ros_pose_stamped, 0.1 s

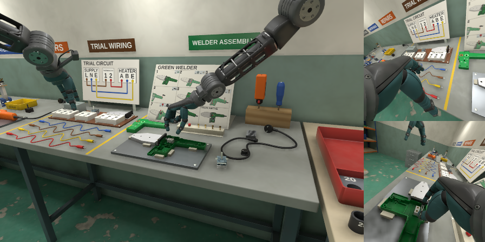R 196 -43 68, -17 30 -94, 54 82 16, 15, tips 14 26 124, 15 69 125, 7 44 70, -10 41 65. L 223 300 195, 5 -14 -99, -97 -25 -1, 96, tips 15 12 123, 21 -106 124, 4 -106 125, -13 -107 122. Base. Camera -571 6 399, 93 -10 -36, -13 -99 -4
right_pose: {position: {x: 0.1964, y: -0.0431, z: 0.0675}, orientation: {x: -0.270, y: -0.947, z: -0.122, w: 0.127}}
right_gripper: {position: 0.0152}
right_thumb: {thumb_x: 0.0145, thumb_y: 0.0258, thumb_z: 0.1240}
right_index: {index_x: 0.0152, index_y: 0.0685, index_z: 0.1253}
right_middle: {middle_x: 0.0065, middle_y: 0.0435, middle_z: 0.0705}
right_ring: {ring_x: -0.0098, ring_y: 0.0406, ring_z: 0.0654}
left_pose: {position: {x: 0.2226, y: 0.3002, z: 0.1946}, orientation: {x: 0.787, y: -0.612, z: 0.063, w: 0.042}}
left_gripper: {position: 0.0960}
left_thumb: {thumb_x: 0.0150, thumb_y: 0.0120, thumb_z: 0.1231}
left_index: {index_x: 0.0211, index_y: -0.1056, index_z: 0.1242}
left_middle: {middle_x: 0.0040, middle_y: -0.1062, middle_z: 0.1253}
left_ring: {ring_x: -0.0126, ring_y: -0.1069, ring_z: 0.1215}
base: {forward: 0.0000, left: 0.0000, turn_left: 0.000}

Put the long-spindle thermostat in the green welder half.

right_pose: {position: {x: 0.1970, y: -0.0443, z: 0.0726}, orientation: {x: -0.246, y: -0.953, z: -0.117, w: 0.134}}
right_gripper: {position: 0.0265}
right_thumb: {thumb_x: 0.0155, thumb_y: 0.0178, thumb_z: 0.1240}
right_index: {index_x: 0.0152, index_y: 0.0753, index_z: 0.1253}
right_middle: {middle_x: 0.0065, middle_y: 0.0435, middle_z: 0.0725}
right_ring: {ring_x: -0.0098, ring_y: 0.0406, ring_z: 0.0655}
base: {forward: -0.0002, left: -0.0002, turn_left: 0.000}
